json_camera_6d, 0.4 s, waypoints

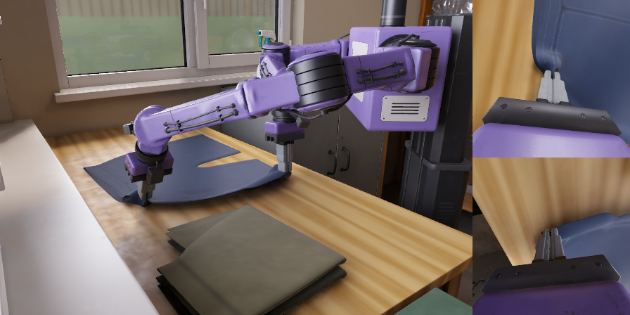R 129 24 1003, 3 97 24, -84 15 -52, 4. L -219 83 909, -26 71 66, 83 -18 53, 5. Base. Camera 1188, -2 -94 -33
{"right": {"position": [0.129, 0.024, 1.003], "rotation": [0.542, 0.188, -0.819, -0.840, 0.155, -0.521], "gripper": 0.004}, "left": {"position": [-0.219, 0.083, 0.909], "rotation": [-0.492, -0.682, 0.541, 0.831, -0.183, 0.525], "gripper": 0.005}, "base": [0.000, 0.000, 0.000]}

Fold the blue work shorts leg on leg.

{"right": {"position": [0.106, -0.026, 1.019], "rotation": [0.533, 0.114, -0.839, -0.845, 0.122, -0.520], "gripper": 0.005}, "left": {"position": [-0.231, 0.056, 0.919], "rotation": [-0.492, -0.670, 0.556, 0.824, -0.153, 0.545], "gripper": 0.004}, "base": [0.000, 0.000, 0.000]}
